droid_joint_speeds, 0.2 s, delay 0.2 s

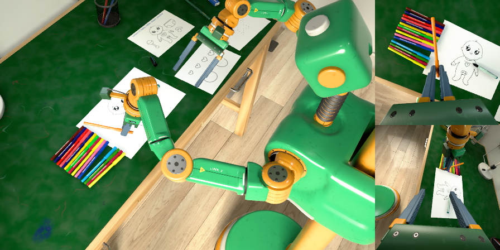R joints 106 38 -83 88 -63 65 -47, 433 -8 932, 21 66 -72, 95 3 31, 65. L joints 86 29 -64 68 -117 98 63, 512 187 825, 31 6 -95, 49 -87 10, 9. Torso joints 625. Camera 23 659 1791, 30 -50 -82, -83 -56 4

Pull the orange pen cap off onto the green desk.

[-0.03, -0.36, -0.20, -0.13, -0.34, -0.16, 0.27, 0.36, 0.01, 0.32, -0.14, 0.64, 0.11, -0.18, -1.59, 1.00, 0.000]
